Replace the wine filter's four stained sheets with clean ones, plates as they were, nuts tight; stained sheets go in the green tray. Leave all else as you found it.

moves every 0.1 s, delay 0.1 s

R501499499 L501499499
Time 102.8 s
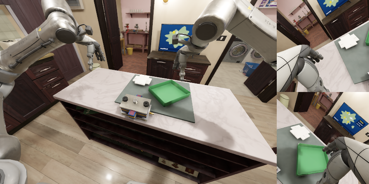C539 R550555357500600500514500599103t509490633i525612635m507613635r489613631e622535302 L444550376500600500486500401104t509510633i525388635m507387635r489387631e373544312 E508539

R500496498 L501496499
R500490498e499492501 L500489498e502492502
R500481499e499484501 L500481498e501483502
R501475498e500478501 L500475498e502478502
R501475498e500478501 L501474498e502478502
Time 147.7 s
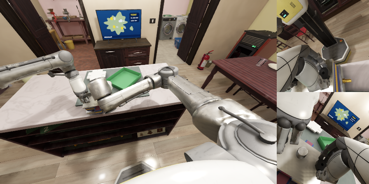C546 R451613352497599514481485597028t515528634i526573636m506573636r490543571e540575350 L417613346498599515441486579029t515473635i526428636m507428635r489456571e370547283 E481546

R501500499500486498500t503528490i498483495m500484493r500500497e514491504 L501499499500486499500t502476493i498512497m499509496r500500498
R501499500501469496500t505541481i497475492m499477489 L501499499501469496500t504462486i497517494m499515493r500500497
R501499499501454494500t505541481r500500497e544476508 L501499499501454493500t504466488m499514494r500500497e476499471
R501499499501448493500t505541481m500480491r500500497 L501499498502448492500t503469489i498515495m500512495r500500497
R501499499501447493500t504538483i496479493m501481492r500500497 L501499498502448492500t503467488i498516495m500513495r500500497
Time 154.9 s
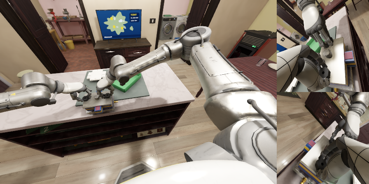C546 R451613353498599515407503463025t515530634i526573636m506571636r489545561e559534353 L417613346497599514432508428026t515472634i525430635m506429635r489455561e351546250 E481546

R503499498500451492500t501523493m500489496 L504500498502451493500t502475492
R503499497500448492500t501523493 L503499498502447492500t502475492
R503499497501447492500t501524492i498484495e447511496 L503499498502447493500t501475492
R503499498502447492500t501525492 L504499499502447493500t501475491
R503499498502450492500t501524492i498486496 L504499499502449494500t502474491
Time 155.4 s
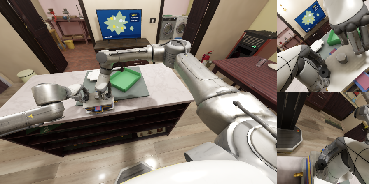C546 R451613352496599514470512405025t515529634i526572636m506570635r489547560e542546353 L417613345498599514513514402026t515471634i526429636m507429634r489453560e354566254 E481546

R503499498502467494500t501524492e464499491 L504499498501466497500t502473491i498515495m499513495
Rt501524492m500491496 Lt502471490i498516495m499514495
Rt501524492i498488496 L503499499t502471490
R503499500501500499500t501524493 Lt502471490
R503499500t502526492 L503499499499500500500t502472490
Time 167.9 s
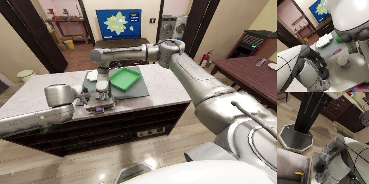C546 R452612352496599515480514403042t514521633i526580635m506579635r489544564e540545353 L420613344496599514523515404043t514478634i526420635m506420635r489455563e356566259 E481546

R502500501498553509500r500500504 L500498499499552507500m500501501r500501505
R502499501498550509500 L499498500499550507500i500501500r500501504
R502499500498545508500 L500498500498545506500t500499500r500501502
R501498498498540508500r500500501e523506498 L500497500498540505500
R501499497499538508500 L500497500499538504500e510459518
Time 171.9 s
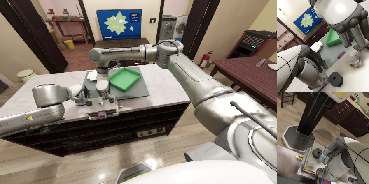C546 R453612352496599514497514401018t516533634i525565634m507569635r489543571e536546353 L419612344496599515500515401020t516467635i526432635m506431635r489457571e353563253 E481546

R502500499i502507502
R501499499500500500500 L501499499
Ri502507502
hold
Ri501507502
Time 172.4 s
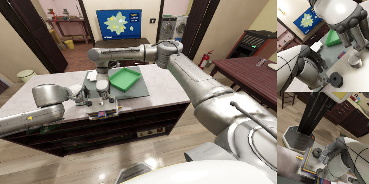C546 R452612352496599514497514401019t516533634i526567635m507569635r489543571e535546352 L419612344496599515500515401021t515468635i526432635m506431635r489457571e353563253 E481546

Lt500501499
R502497498 L501496499
R502491499i501507501 L501490500
R502487498t500498500i501510501m500502500 L501486499500501500500t499503500i500496500m500497500
R505488495500499500500t499494500i501513500m500506500 L502488498500502501500t499506500i500493500m500493500
R507493492499498500500t499491500i499506499m500509500 L503492497499504501500t499508500i500490500m500490500
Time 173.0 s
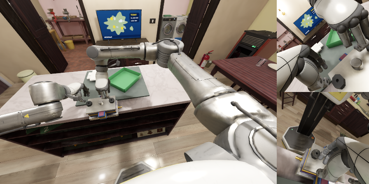C546 R453609352496599514498514401025t515531634i527576637m507570635r489543571e535545353 L419608344496599515499515401025t515470634i526429635m506429635r489457571e353561253 E481546

R509498490497497499500t498490500i499504499m500510500 L503496498499505501500t498509500i500490500m500490500
R511501487497497499500t499492500i499502499m500508500 L503498498499506500500
R512502486497497499500 L503500497499506500500
R512501487497497499500 L504499496499506501500
R510502489498497499500e504501500 L504499495499506501500
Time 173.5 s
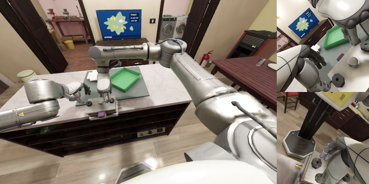C546 R457608346497599509503510401046t513520634i525582635m507582635r489543571e539545353 L420607343497599514489513401046t513480634i526418635m506418635r489457571e352558252 E481546

R507503492498497500500e501501500 L504499496499506501500
R504501496499499500500 L503500496499506500500
R502500498 L503500496499507500500
L504499496498506501500
L505499496498506501500
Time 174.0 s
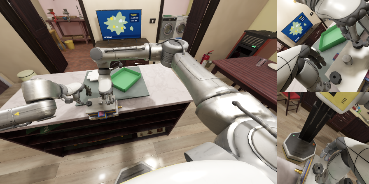C546 R459609343497600507506508400046t513519634i525582635m507583635r489543571e540545353 L421607341497599512478511403047t513481634i526418635m506418635r489457571e351556250 E481546

L505499497499506500500
L504500497499506500500
L503500496499506501500
L503499496499506501500
L504499496499506501500
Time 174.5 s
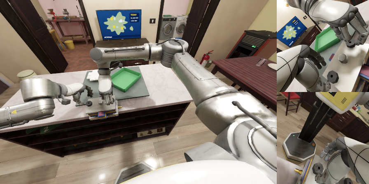C546 R459609343497600507506508400046t513519634i525582635m507583635r489543571e540545353 L423608339497599510467509406047t513481634i526418635m506418635r489457571e351554250 E481546

L504499496499507501500
L504499496499507500500
L504499496498506500500
L504499496498506501500
L504500497499506501500
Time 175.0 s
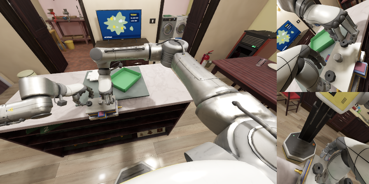C546 R459609343497600507506508400046t513519634i525582635m507583635r489543571e540545354 L424608337497600508456506410047t513481634i526418635m506418635r489457571e351551249 E481546

L504501497499505500500
L503502497499503500500
hold
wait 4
R501499500 L501499500
hold
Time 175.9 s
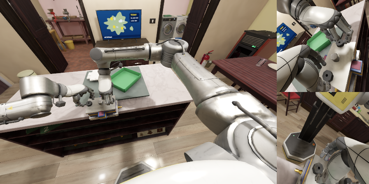C546 R459609343497600507506508400046t513519634i525582635m507583635r489543571e540545353 L425608337497600507451504413047t513481634i526418635m506418635r489457571e351550250 E481546

hold
hold
R501505499t500501500i500499500m500498500 L501505500t500498500
R500511500500500499500 L500511501500501500500t501493499i499502500m500502500r500499499
R500514501 L500515501t500499500i500501500m500501500r500499500
R500513501t500503500i500499500m500498500 L500514501t500495500i500502500m500502500
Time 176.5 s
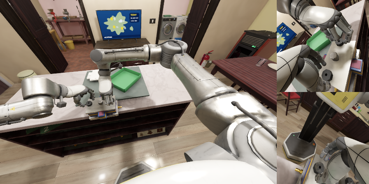C546 R459611344497600507506507400045t514520634i525582635m507581635r489543571e539547354 L425611337497600507450504413044t514478634i526418635m506418635r489457571e351552250 E481546

R501508500500501500500t501506500i500496500m500495500 L500508500501500499500t501482496i499509499m500508498r500500498
Rt501509500i500493500m500492500 L501502500501501500500t500499500i500502500m500502500r500501500
Rt502510500i500490500m500490500 Li500503501m500503501
Rt501504500i500489500m500495500 L502498500500500500500i501504501m500504502
Rt500499499i500496500m500500499 Li500509500m500509500
